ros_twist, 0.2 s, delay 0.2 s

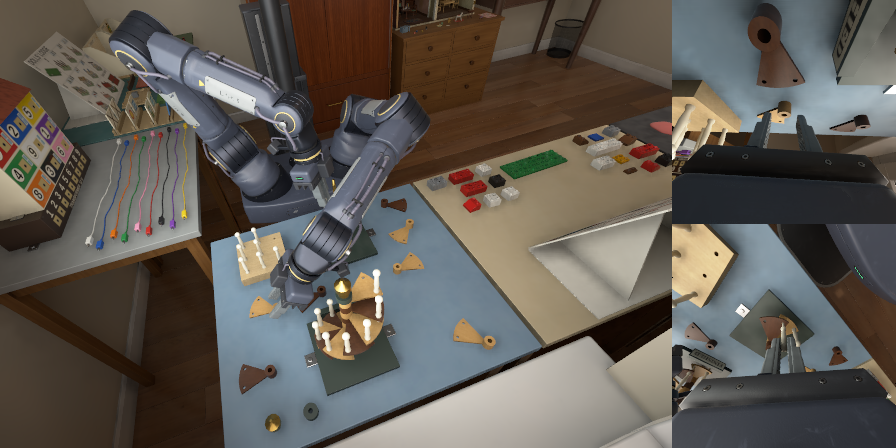R 358 -17 854, 11 14 -98, -76 65 1, 10. L 543 -194 771, -8 -59 -80, 99 -14 0, 36. Base. Camera 919 -126 1363, -67 16 -72, 32 94 -9

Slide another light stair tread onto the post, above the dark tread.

right_twist: {linear: {x: 0.000, y: -0.001, z: -0.034}, angular: {x: 0.00, y: 0.00, z: 0.00}}
right_gripper: {position: 0.000}
left_twist: {linear: {x: 0.000, y: 0.000, z: 0.000}, angular: {x: 0.00, y: 0.00, z: 0.00}}
left_gripper: {position: 0.000}
cmd_vel: {linear: {x: 0.000, y: 0.000}, angular: {z: 0.00}}
